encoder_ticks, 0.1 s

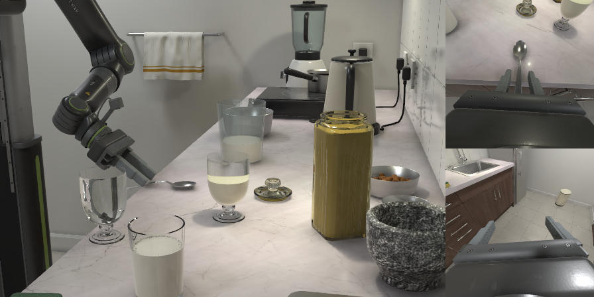R joints 10 21 97 53 -45 140, 616 -246 200, 81 44 -38, 51 -85 11, 110. L joints -28 21 103 -34 -78 -81, 207 533 20, 3 79 -61, 100 -3 0, 36. Torso joints 945. Camera 1315 961 382, -94 -22 -25, -22 97 -1
2159,2284,3155,2651,1541,3645,110,1727,2281,3225,1666,1163,1128,36,945

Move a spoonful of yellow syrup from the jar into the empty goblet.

2159,2284,3155,2651,1541,3645,110,1735,2190,3178,1469,1186,1168,36,945
